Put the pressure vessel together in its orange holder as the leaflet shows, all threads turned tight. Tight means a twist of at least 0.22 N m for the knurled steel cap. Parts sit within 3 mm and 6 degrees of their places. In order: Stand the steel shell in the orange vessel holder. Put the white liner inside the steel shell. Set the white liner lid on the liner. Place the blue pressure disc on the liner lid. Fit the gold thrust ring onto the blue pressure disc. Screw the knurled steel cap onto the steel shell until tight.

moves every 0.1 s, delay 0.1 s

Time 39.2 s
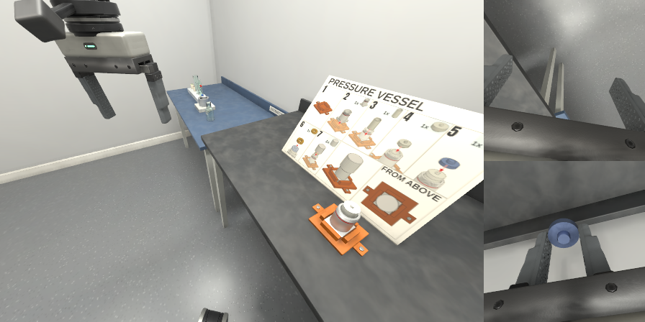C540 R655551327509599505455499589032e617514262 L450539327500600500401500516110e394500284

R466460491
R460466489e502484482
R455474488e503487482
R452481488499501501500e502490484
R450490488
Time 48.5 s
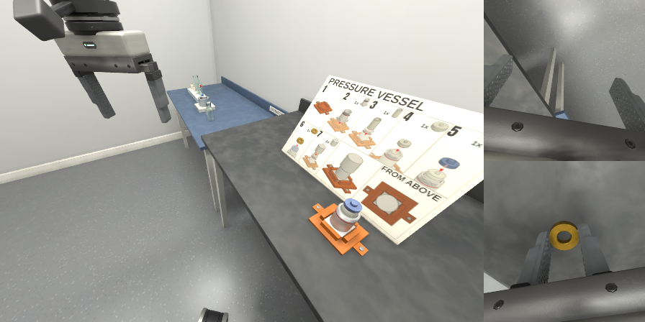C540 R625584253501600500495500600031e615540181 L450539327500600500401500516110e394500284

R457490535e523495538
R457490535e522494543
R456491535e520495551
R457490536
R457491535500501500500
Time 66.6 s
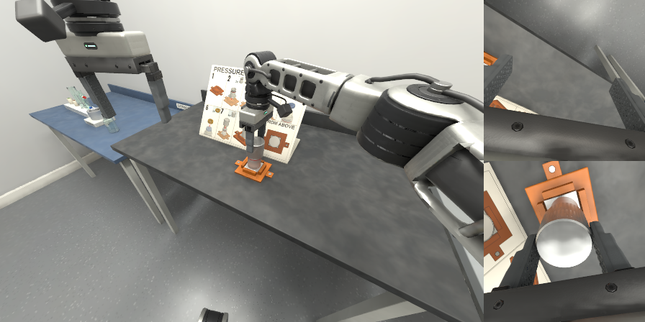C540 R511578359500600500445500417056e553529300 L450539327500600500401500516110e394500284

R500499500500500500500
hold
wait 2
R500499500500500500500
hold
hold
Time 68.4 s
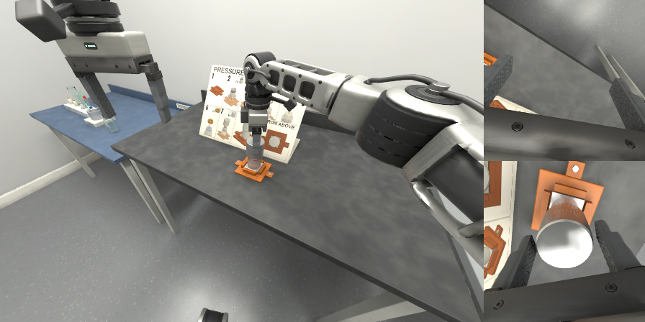C540 R511578359500600500507500400067e552529300 L450539327500600500401500516110e394500284

R500500500500446500500
R500500500500446500500
R500500500500446500500
R500500500500446500500
R500500500500446500500
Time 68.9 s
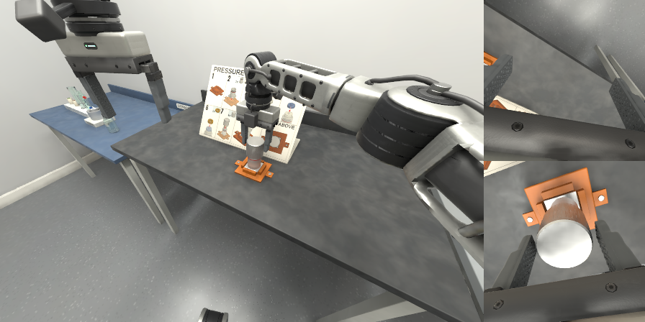C540 R511578359500600500589500453067e553529300 L450539327500600500401500516110e394500284

R500500500500446500500
R500500500500445500500
R500500500500445500500
R500500500500446500500
R500500500500446500500
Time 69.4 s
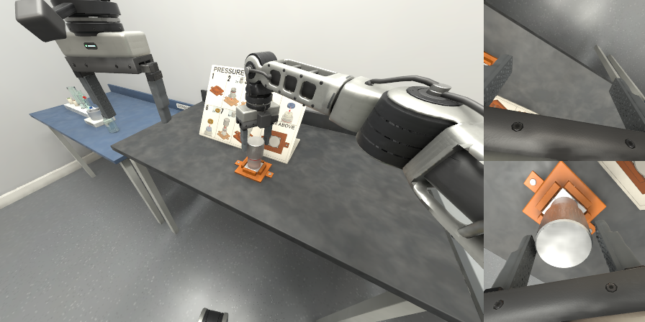C540 R511578359500600500586500552067e553529300 L450539327500600500401500516110e394500284

R500500500500446500500
R500500500500446500500
R500500500500446500500
R500500500500446500500
R500500500500446500500
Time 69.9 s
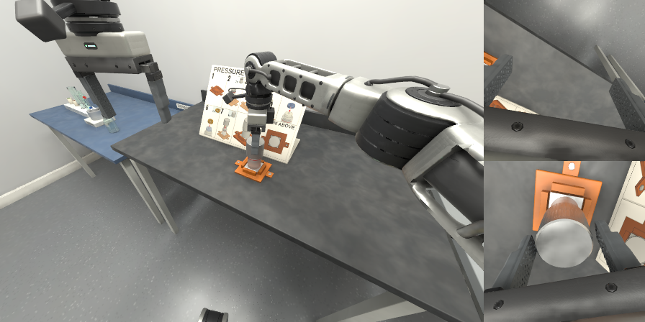C540 R511578359500600500501500600067e553529300 L450539327500600500401500516110e394500284

R500500500500446500500
R500500500500446500500
R500500500500446500500
R500500500500446500500
R500500500500446500500
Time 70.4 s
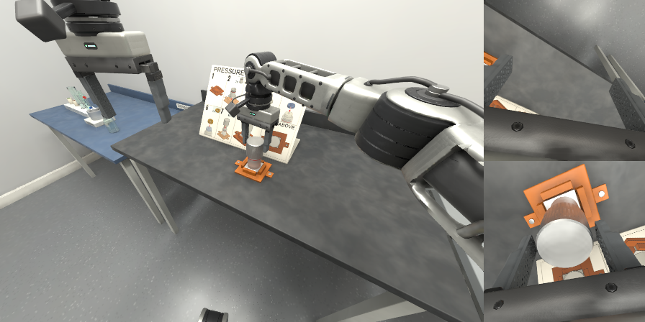C540 R511578359500600500416500553067e553529300 L450539327500600500401500516110e394500284

R500500500500451500500
R500500500500470500500
hold
hold
R500500500500500500460
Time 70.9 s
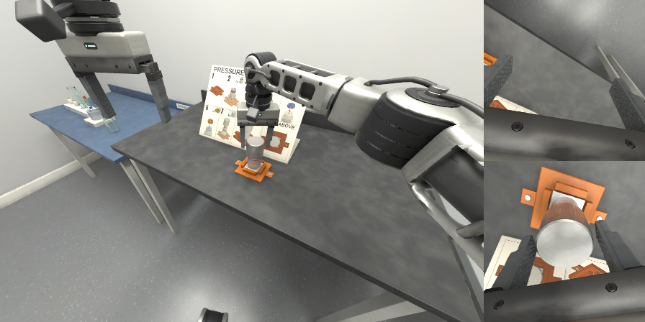C540 R511578359500600500400500499067e553530300 L450539327500600500401500516110e394500284

R500500500500500500460
R501500500500501500460
R501500500500501500490
R500500500500505500490
R500500500500525500490
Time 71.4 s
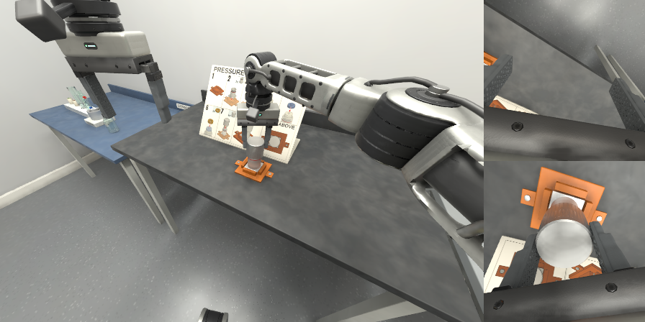C540 R511578359500600500400500500055e553530300 L450539327500600500401500516110e394500284

R500500500500544500500
R501500500500552500500
R501500500500554500500
R500500500500555500500
R500500501500554500500
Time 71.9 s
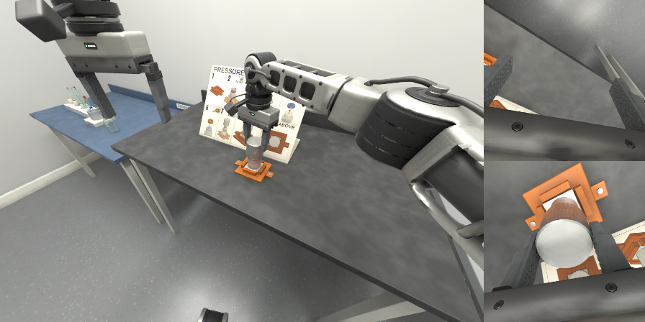C540 R511578359500600500434500575055e553529300 L450539327500600500401500516110e394500284

R500500501500554500500
R500500500500554500500
R501500500500554500500
R501500500500554500500
R501500500500555500500
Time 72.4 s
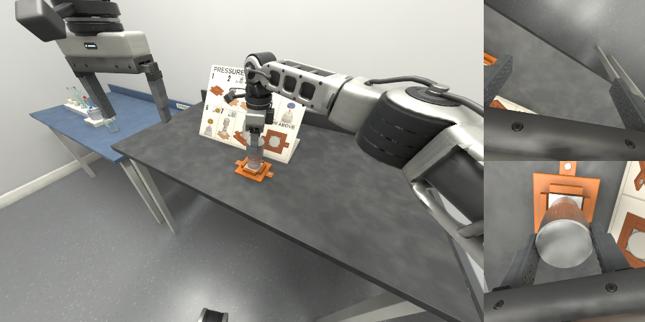C540 R511578359500600500529500596055e553529300 L450539327500600500401500516110e394500284

R501500501500555500500
R501500501500554500500
R501500500500554500500
R501500500500554500500
R501500500500554500500
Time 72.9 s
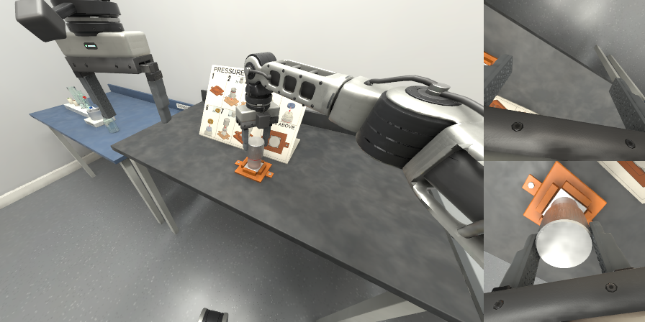C540 R511579359500600500597500525055e553529300 L450539327500600500401500516110e394500284

R501500501500554500500
R501500501500554500500
R501500500500555500500
R501500500500555500500
R501500500500554500500
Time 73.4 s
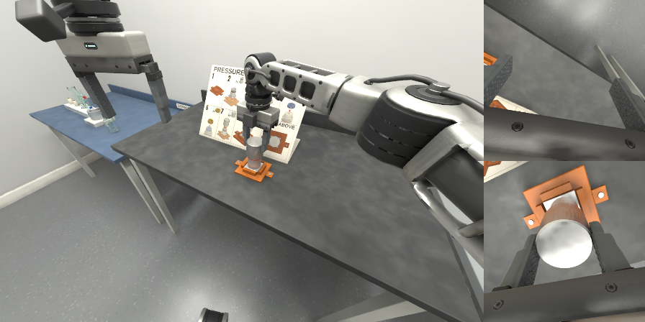C540 R511579359500600500572500430055e553529300 L450539327500600500401500516110e394500284

R501500501500554500500
R501500500500554500500
R501500500500554500500
R501500500500555500500
R501500500500550500500
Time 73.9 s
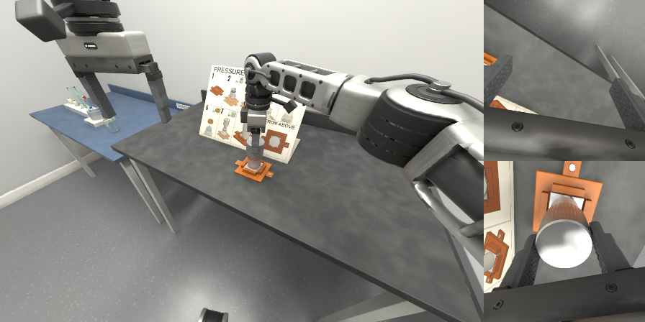C540 R511579359500600500479500402055e553529300 L450539327500600500401500516110e394500284

R501500500500529500500
R501500500500510500500
hold
hold
R501500500500499500512
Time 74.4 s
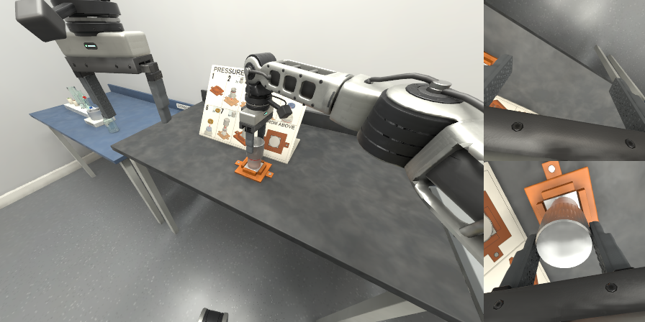C540 R511579359500600500445500417055e553528300 L450539327500600500401500516110e394500284

hold
hold
hold
R499500500500495500500
R499500500500475500500
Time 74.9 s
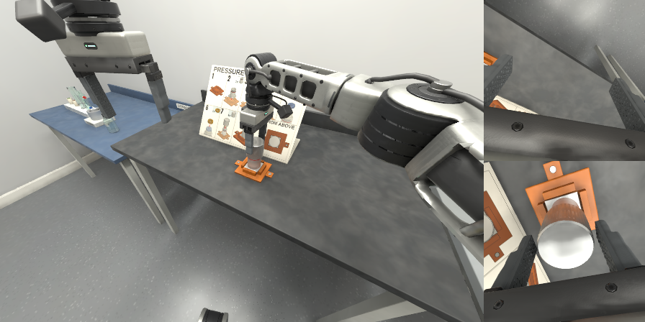C540 R511579359500600500446500416067e553528300 L450539327500600500401500516110e394500284

R500500500500456500500
R500500500500448500500
R500500500500446499500
R500500500500446499500
R500500500500446500500
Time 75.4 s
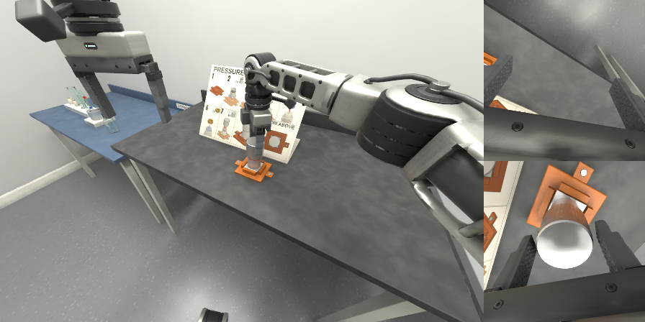C540 R511579359500600500527500404067e552529300 L450539327500600500401500516110e394500284

R500500500500446500500
R500500500500446500500
R500500500500446500500
R500500500500446500500
R500500500500446500500
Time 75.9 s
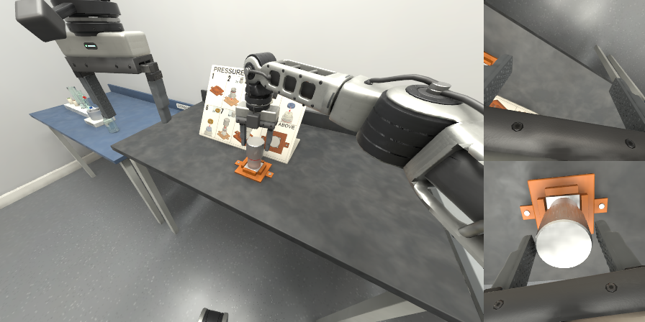C540 R511579359500600500596500473067e553529300 L450539327500600500401500516110e394500284

R500500500500446500500
R500500500500446500500
R500500500500446500500
R500500500500446500500
R500500500500445500500
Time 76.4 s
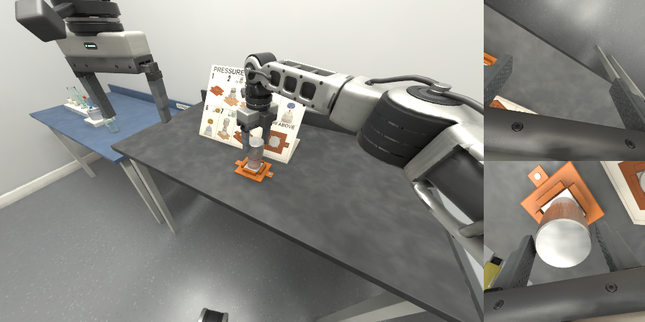C540 R511579359500600500574500567067e553529300 L450539327500600500401500516110e394500284

R500500500500445500500
R500500500500446500500
R500500500500446500500
R500500500500446500500
R500500500500446500500
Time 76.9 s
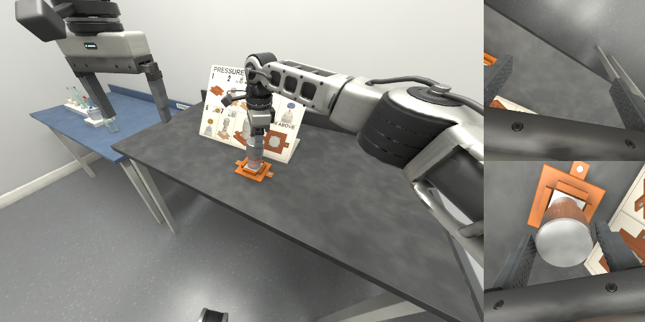C540 R511579359500600500481500598067e553529300 L450539327500600500401500516110e394500284

R500500500500446500500
R500500500500446500500
R500500500500446499500
R500500500500446499500
R500500500500451500500
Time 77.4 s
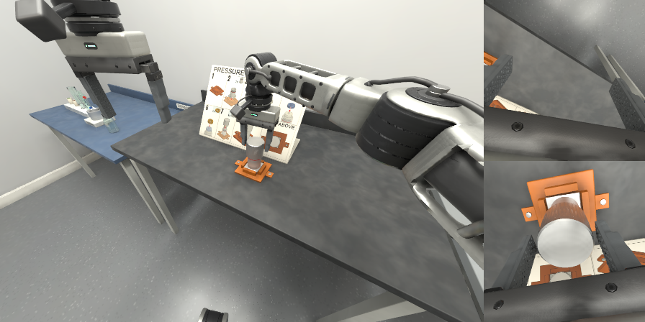C540 R511579359500600500406500535067e553529300 L450539327500600500401500516110e394500284

R500500500500471500500
hold
R500500500500499500500
R500500501500500500460
R500500500500500500460
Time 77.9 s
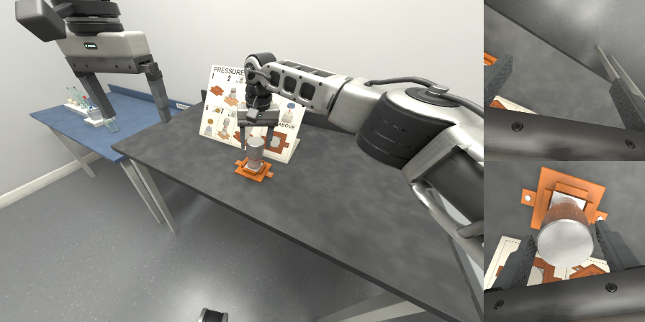C540 R511579359500600500400500500065e553530300 L450539327500600500401500516110e394500284

R501500500500500500460
R501500500500500500490
R501500500500506500490
R500500500500525500490
R501500500500544500500
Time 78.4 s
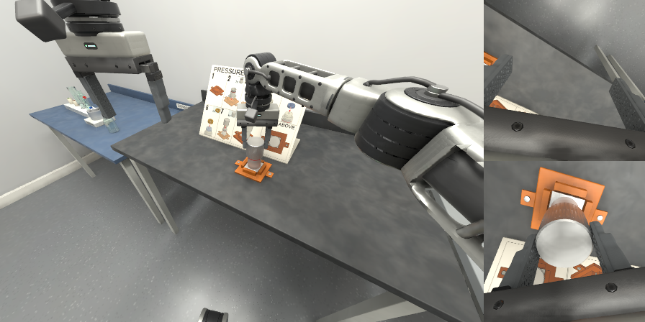C540 R511579359500600500400500508056e553529300 L450539327500600500401500516110e394500284

R500500500500553500500
R500500500500554500500
R500500500500554500500
R500500500500554500500
R500500500500554500500
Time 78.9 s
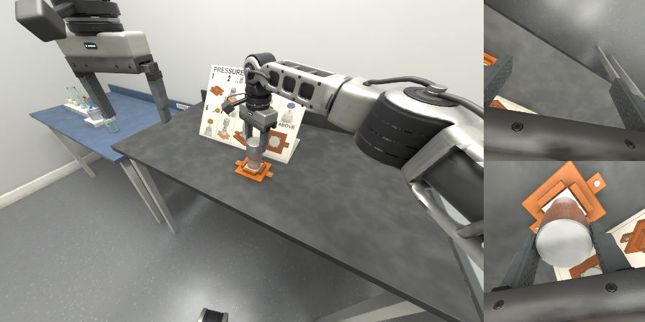C540 R511579359500600500451500587056e552529300 L450539327500600500401500516110e394500284

R500500500500554500500
R500500500500554500500
R500500501501554500500
R500500501501555500500
R500500501501555500500
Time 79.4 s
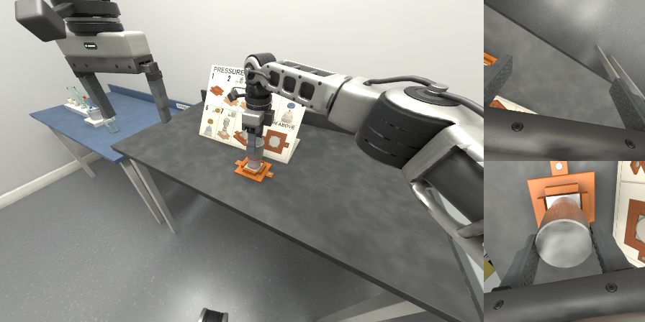C540 R511579359500600500548500588056e552529300 L450539327500600500401500516110e394500284

R500500501501554500500
R500500501501554500500
R501500501501554500500
R501500501500554500500
R501500501500554500500
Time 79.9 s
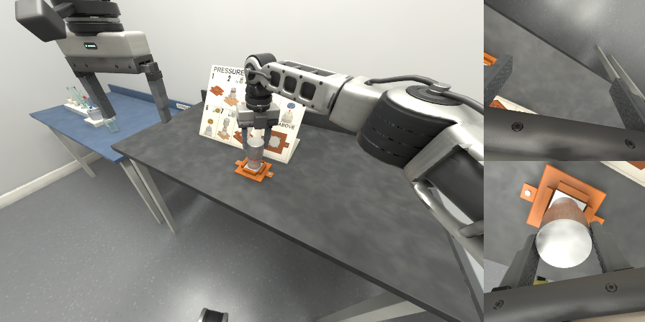C540 R511579359500600500600500505056e553529300 L450539327500600500401500516110e394500284

R501500500500554499500
R501500500500554499500
R501500500500554499500
R501500500500554500500
R501500500500555500500
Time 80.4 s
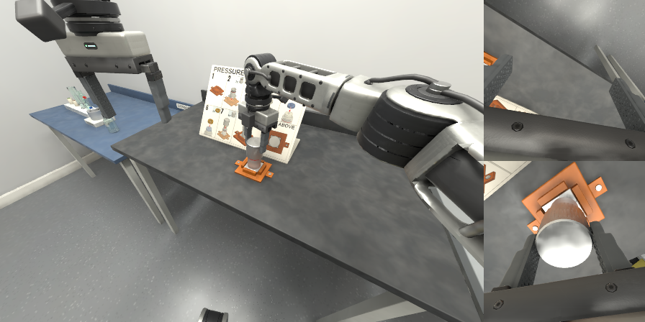C540 R511579359500600500557500418056e553529300 L450539327500600500401500516110e394500284

R501500500500555500500
R501500500500554500500
R501500500500554500500
R501500500500549500500e499503501
R501500500500529500500
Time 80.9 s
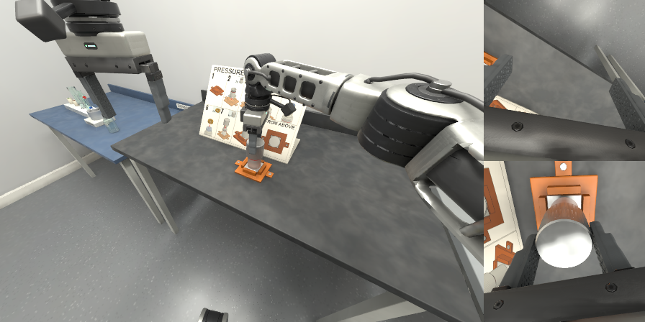C540 R511579359500600500460500408056e553528300 L450539327500600500401500516110e394500284

R501500500500510500500
hold
hold
R501500500500500500511
hold
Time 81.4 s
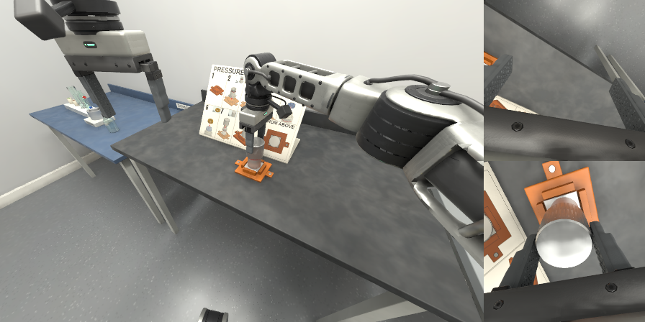C540 R511579359500600500445500417057e553529300 L450539327500600500401500516110e394500284

hold
hold
R499500500500494500500
R500500500500475500500
R500500500500456500500
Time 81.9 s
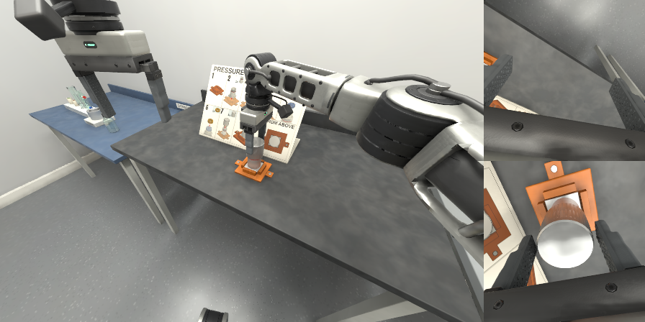C540 R511579359500600500452500412067e553529300 L450539327500600500401500516110e394500284

R500500500500447500500
R499500500500446500500
R500500500500446500500
R500500500500446500500
R500500500500446500500
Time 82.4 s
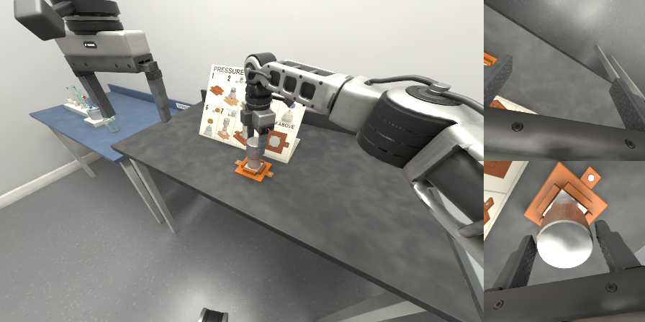C540 R511579359500600500546500411067e553529300 L450539327500600500401500516110e394500284

R500500500500446500500
R500500500500446500500
R500500500500446500500
R499500500500446500500
R500500500500446500500
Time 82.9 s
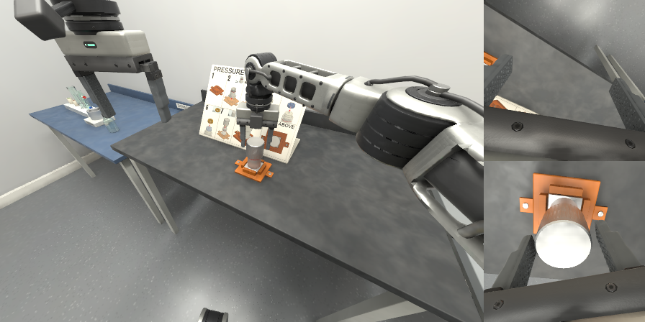C540 R511579359500600500600500493067e553529300 L450539327500600500401500516110e394500284

R500500500500446500500
R500500500501446500500
R500500500501446500500
R501500500500446500500
R500500500500446500500
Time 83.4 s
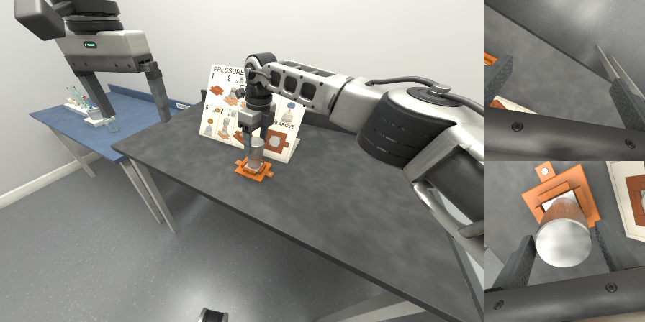C540 R511579359500600500558500581067e553529300 L450539327500600500401500516110e394500284

R499500500500446500500
R500500500500446500500
R500500500500445500500
R500500500500446500500
R500500500500446500500
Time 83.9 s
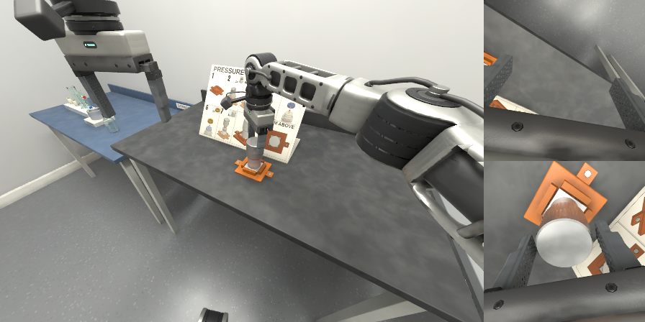C540 R511579359499600500452500588067e553530300 L450539327500600500401500516110e394500284

R500500500500446500500
R500500500500446500500
R500500500500446500500
R500500500500451500500
R500500500500471500500
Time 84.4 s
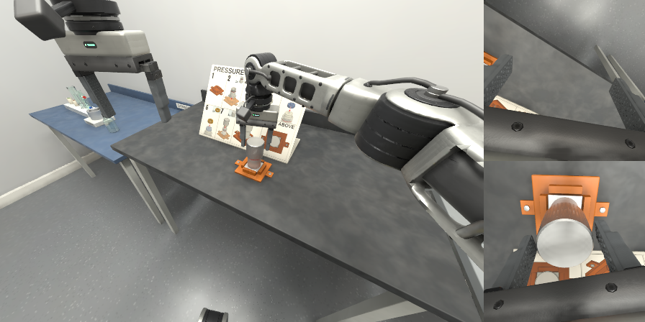C540 R511579359500600500400500508067e553530300 L450539327500600500401500516110e394500284

R500500500500490500500
hold
R500500500500500500460
R500500500500500500460
R501500500500501499460
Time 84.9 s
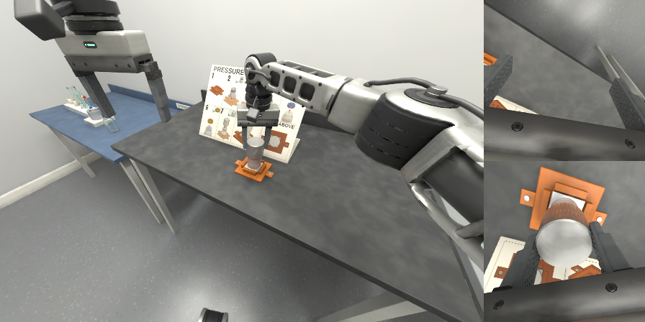C540 R511579359500600500400500499055e553530300 L450539327500600500401500516110e394500284

R501500500500501500490
R501500500500505500490
R500500500500525500490
R500500500500544499500
R501500500500552500500
